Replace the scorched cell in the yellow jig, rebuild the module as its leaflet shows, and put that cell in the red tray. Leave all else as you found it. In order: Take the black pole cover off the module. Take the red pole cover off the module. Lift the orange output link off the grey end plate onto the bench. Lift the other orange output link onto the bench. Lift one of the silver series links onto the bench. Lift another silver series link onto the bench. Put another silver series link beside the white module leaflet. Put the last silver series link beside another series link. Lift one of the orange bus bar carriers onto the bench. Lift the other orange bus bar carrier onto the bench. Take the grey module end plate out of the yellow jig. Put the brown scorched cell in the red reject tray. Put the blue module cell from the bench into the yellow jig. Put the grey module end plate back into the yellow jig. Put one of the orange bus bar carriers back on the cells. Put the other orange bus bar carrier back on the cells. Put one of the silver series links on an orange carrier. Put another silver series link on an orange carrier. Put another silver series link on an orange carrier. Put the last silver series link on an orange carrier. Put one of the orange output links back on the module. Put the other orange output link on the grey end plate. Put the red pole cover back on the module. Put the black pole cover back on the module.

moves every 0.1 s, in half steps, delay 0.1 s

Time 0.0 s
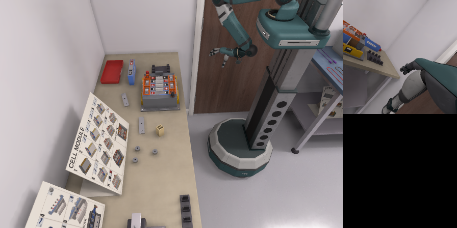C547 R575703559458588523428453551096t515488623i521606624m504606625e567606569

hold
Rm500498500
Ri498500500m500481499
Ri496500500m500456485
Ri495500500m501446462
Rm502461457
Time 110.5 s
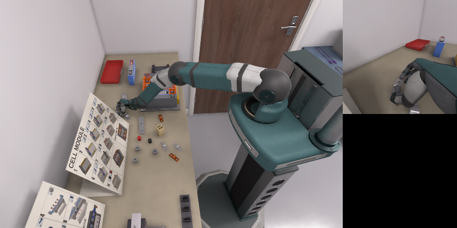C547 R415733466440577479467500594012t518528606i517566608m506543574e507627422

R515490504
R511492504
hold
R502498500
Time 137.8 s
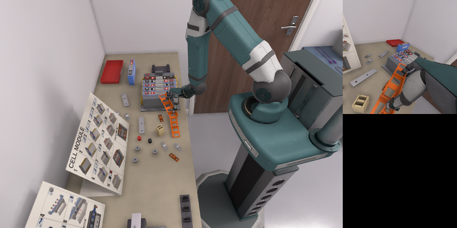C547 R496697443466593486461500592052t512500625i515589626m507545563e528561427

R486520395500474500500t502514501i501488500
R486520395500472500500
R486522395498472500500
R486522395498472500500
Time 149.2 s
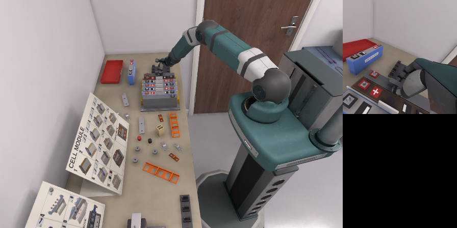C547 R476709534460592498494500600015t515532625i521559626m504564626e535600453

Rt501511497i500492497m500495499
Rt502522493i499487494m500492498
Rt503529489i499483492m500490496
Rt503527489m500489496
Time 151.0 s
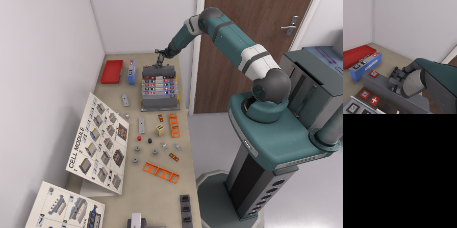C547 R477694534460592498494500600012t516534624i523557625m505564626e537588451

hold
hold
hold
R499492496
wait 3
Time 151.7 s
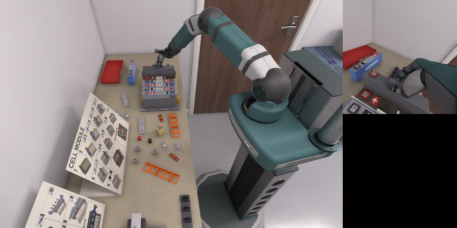C547 R476693534460592498494500600012t516534624i523557625m505564626e537588450

R500486498
R500474498
R500460498
R501454496
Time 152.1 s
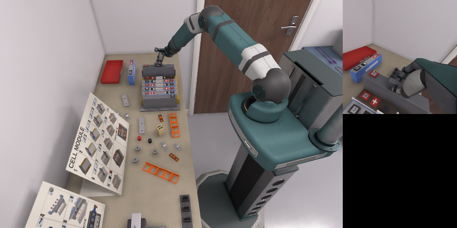C547 R476690534460592498494500600012t516534624i523557625m505564626e537586450

R499440494
R498434486
R494440460500496500500
R492456430500492500500
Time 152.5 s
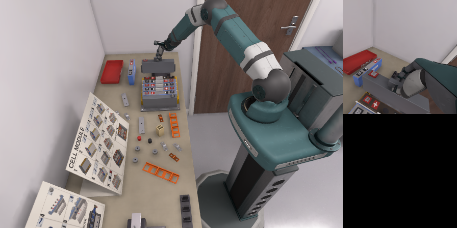C547 R476679532460591498494500600012t516534624i523557625m505564626e538578447

R488476407500490500500
R486488395498488500500
R486496391498488500500t504526490m500487494
R484496389498486500500
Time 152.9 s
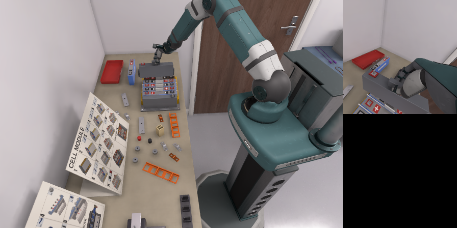C547 R474675510460592495486499599012t516534624i523557625m505564626e537563437

R484496389498486500500
R483496387498484500500
R483496387498484500500
R484496389498484500500
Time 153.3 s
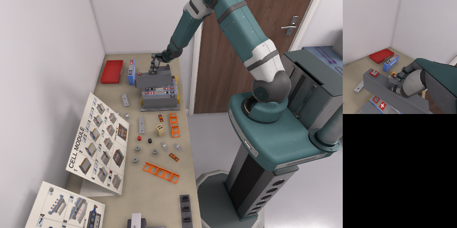C547 R472675490461592491476500597011t517534624i523557626m505561625e536557431

R484496389498482500500t503525489i497481491m500496498
R484498389498482500500
R481496388498480500500
R481496388498480500500
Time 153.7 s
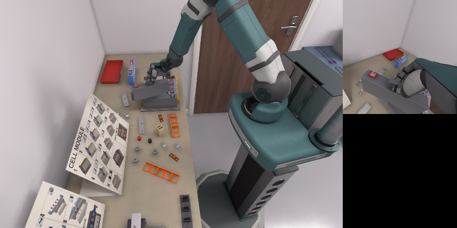C547 R469675467462592486465500594009t515535624i523557625m505560624e534551422

R484496389500480500500
R483496387500478500500
R483496387498478500500
R483496387498478500500
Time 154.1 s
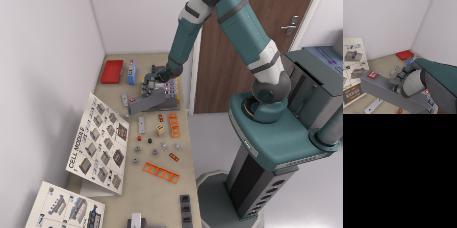C547 R466675444465592481451499587009t515535624i523557625m505560624e531548413

R483496387498476500500
R483496387498476500500
R484498391498476500500
R485496397498476500500
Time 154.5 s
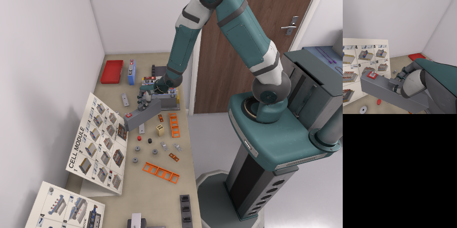C547 R463675421469592475437500578009t515535624i523557625m505560624e529546403

R486496407498478500500t506525490i497482492m500493498
R488496417498480500500
R489496429498484500500
R493496438498486500500
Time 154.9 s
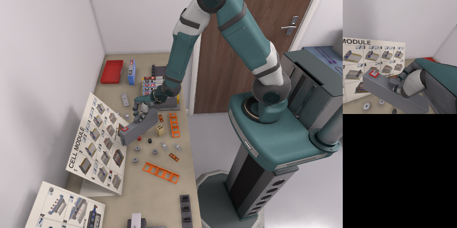C547 R461675401474592470425500567008t515535624i518558625m504558624e526545393

R495496452500488500500
R494496462500490500500
R496496472498494500500
R497496480498496502500
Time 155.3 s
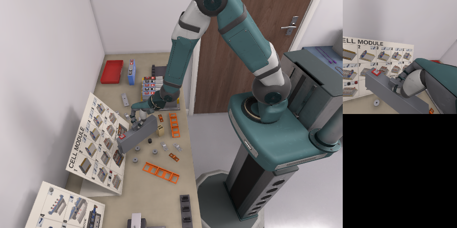C547 R460675393476592469421500561008t516535624i518558625m504558624e525545390

hold
hold
Rt503525489m500497498
hold
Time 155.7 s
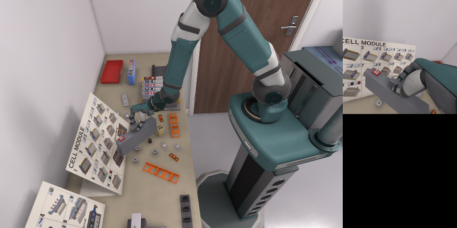C547 R459675392475592468421499561008t516535624i518558625m504557624e525545389

hold
hold
R502496500
R504496499
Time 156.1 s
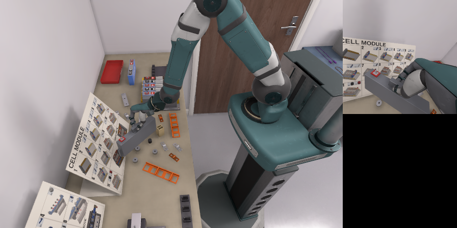C547 R459675392475592468421500561009t515535624i518558625m504558623e525545389

hold
hold
hold
B500500502
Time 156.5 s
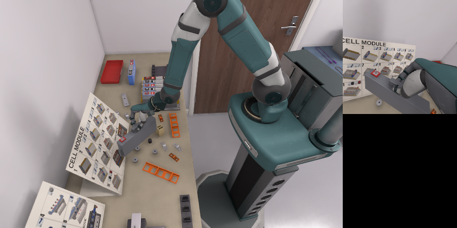C547 R460675392475591468421500561009t515535624i518558625m504558623e525545389

B498500506
B496500511
R502494502 B493500518
B491500524
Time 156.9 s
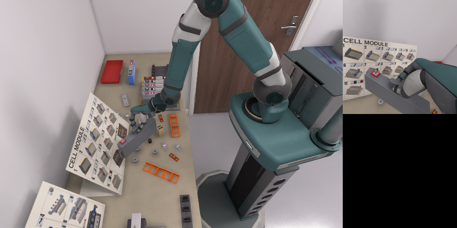C547 R461675389476592468419500559009t515535624i518558625m504558623e526545388

R502494500t503524490m500495498 B489500530
B487500536
R502496498 B485499542
B483499548
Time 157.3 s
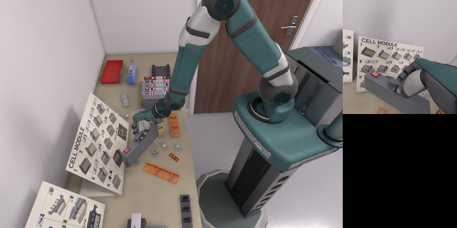C547 R465675378479592466414500551008t514535624i518558625m504559624e530545384

B482499551
B480499556
B478499561
B476498566
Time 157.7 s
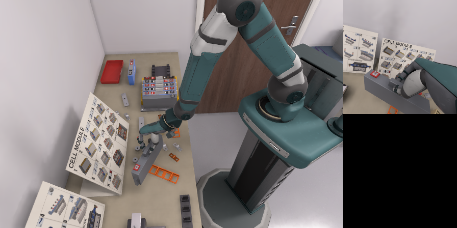C547 R476675360485591463407500537009t514535624i518558625m504559624e538545376

B475498570
B474498572
R502496500 B473498574
B471498578
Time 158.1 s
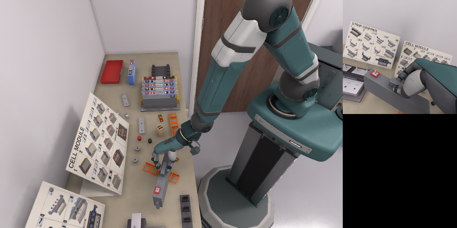C547 R496675337494591460401500513009t514535624i518558625m504559624e554545367

B470498581
B470497584
B470497585
B470497584
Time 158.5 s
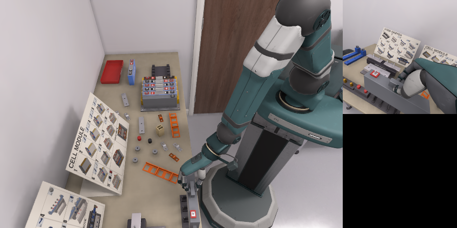C547 R520675321503591460400500491009t514535624i518558625m504559624e567545363

B469497584
B468497586
B469497586
B469497585
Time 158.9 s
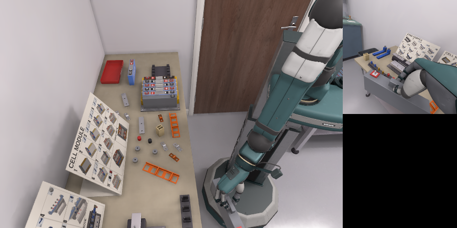C547 R551675309513591462406500466009t514535624i518558625m504559624e586545362

B470497584
B470497582
B471497581
B472497577
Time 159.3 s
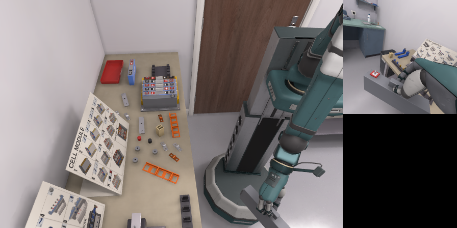C547 R583675305522591466417500444009t514535624i518558625m504559624e604545366

B473497575
B474498571
B475498567
B477498565
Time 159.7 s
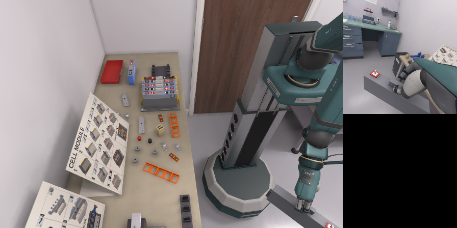C547 R611675309529591472432500427009t514535624i518558625m504559624e619545373

B478498561
B480498556
B482498551
R498496500 B484498546
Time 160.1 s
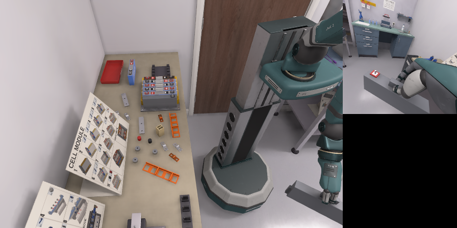C547 R633675317534591478446500416009t514535624i518558625m504559624e629545381

B485498541
B487499535
B489499529
B492499524
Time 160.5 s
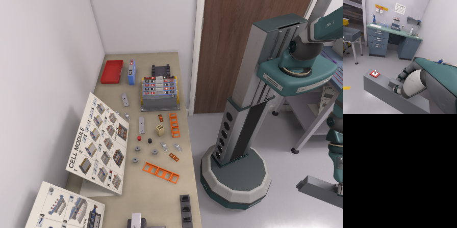C547 R646675324536591482456500410009t514535624i518558625m504559624e636545388

B494499519
R498496500 B496499513
B498499507
hold
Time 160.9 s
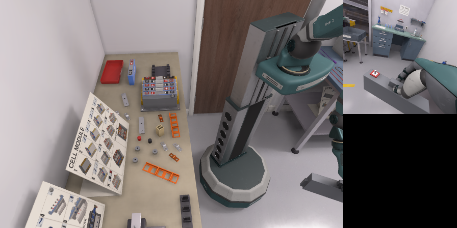C547 R651675327537592484460500408009t514535624i518558625m504559624e638545391

hold
B499500500
B492500500
Rt503523491 B482500500
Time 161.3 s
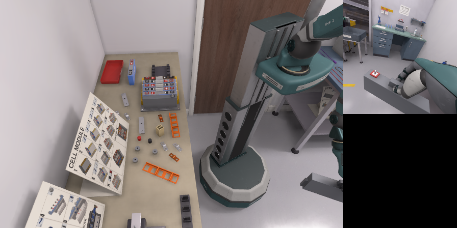C547 R651676327537592484461500408009t514535624i518558625m504559624e638545391

B470500497
B460501492
B451501491
B443501493
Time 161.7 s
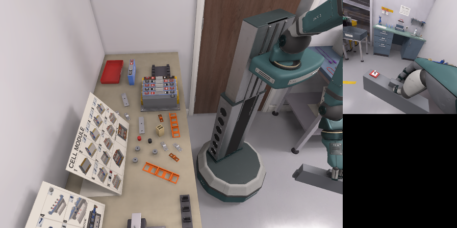C547 R646676340537592484461500408009t513535624i518558625m504559624e633545401

B437501495
B434502495
B433502496
R498496500500500500500 B433502499
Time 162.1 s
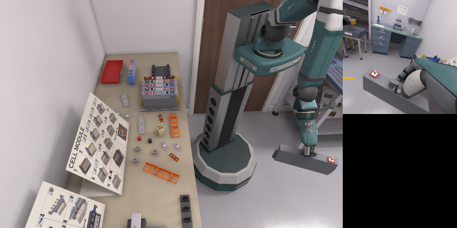C547 R631675363537591484461500408009t513535624i518558625m504559624e620545424

B436502501
B440501501
B446501502
B455501502
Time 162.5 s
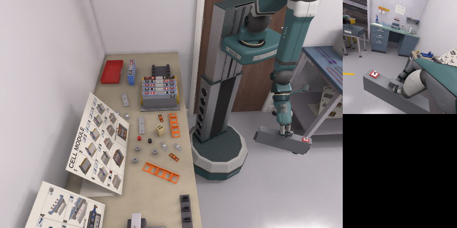C547 R618675387537591484461499408009t513535624i518558625m504559624e606545448

B465501502
B476501502
B488501502
B497501500
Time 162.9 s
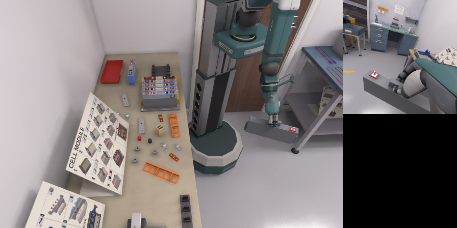C547 R612675399537591484461499408009t513535624i518558625m504559624e599545462

B500501496
B501501489
B501501483
B500501477
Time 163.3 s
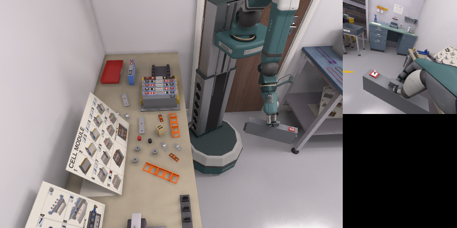C547 R610675398537592483459500409009t513535624i518558625m504559624e598545462

B500501472
B501501467
B501501462
R498496500 B500501456
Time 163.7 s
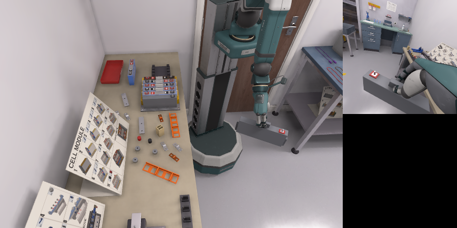C547 R598675397535592480451500413009t513535624i518558625m504559624e592545461

B500501452
B501501448
Rt505524491i502481492 B501501444
B501501439
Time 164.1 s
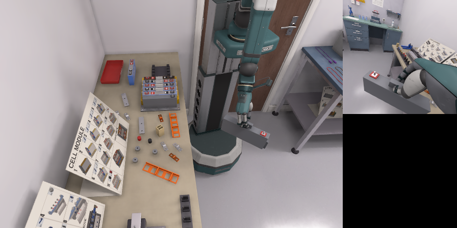C547 R578675396532592475439500421009t513535624i518558625m504559624e583545461

B501501435
Ri497486494m500493497 B502501431
R498496502 B502501428
Rt506525490 B501501425
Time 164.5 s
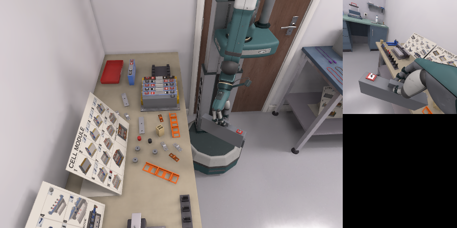C547 R552675400526592469425500434009t513534624i522556625m504560624e570545463

Ri499484493 B501501422
B502501420
B502501417
B502501415
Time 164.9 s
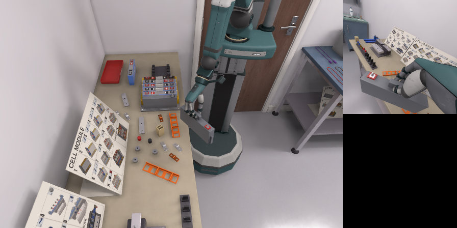C547 R519676413517592464410500456009t513535624i523557625m504560624e551545470

R498494502 B502501414
B502502413
Rt507524490 B502502411
B502502412
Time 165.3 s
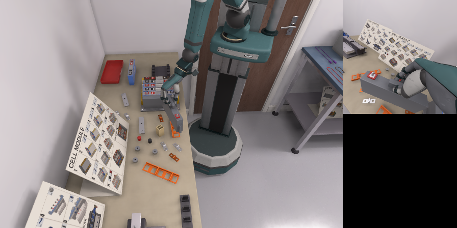C547 R495675431509592461403499477009t513535624i523557625m504560624e540545478

B502502411
B502502412
B503502412
B503502414
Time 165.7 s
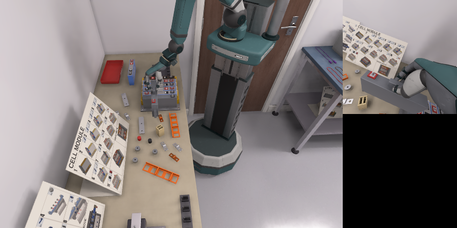C547 R472675458498592460400500504009t514535624i523557625m504559624e528545492

B502502414
B502502415
B502502419
B502502421
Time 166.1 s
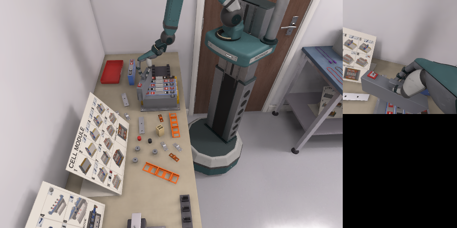C547 R458675488488592462404500528009t515535624i523557625m504559624e521545507

B503502423
B503502428
R502496500 B503502430
B503503433
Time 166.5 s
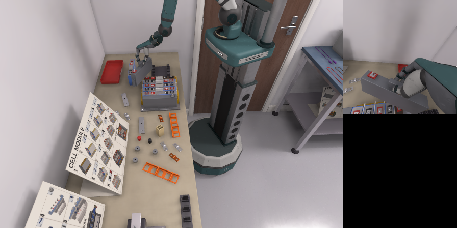C547 R452676518480592465413500549009t515535624i523557625m504559624e517545522

B503503437
B503503442
B503503446
B503503450
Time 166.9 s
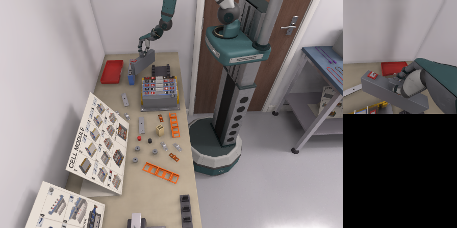C547 R452676542474592469423500564009t515535624i523557625m504559624e517545535

B502503455
Rt507524490m501493496 B502503460
R502496498 B502503466
B502503471
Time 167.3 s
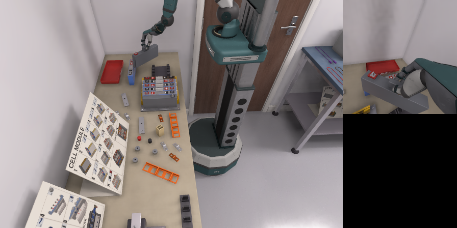C547 R455675559470592473432499573009t515534624i523557625m504559624e518545544

R500496498 B501503476
Ri497483492 B501503482
B501503487
B501503493
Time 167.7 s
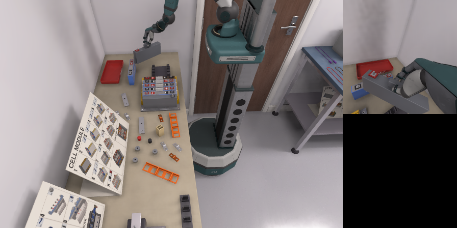C547 R457676567469592475437500577009t516534624i522557625m504559623e519545549

hold
hold
hold
R503496510500502500500 B500500500
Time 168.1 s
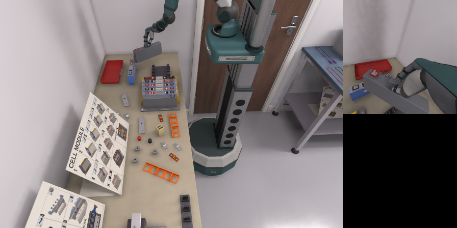C547 R457676568468592475438500578009t516535624i522558625m504558623e519545550

R505496519500504500500
R508496529500506500500
R510496539500510500500
R511496549500512500500
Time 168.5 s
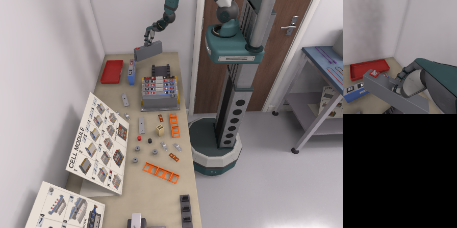C547 R458676573468592476440500580009t516535624i522558625m504558623e520545552

R513498559500514500500
R517502570500516500500
R518508578500516500500
R520528580502516500500
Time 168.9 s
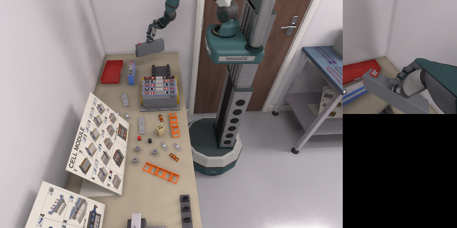C547 R461677588465592480451500587009t516535624i522558625m504558623e521547559

R520548580500516500500
R518560578500516500500
R517564576500516500500
R519562570502514500500
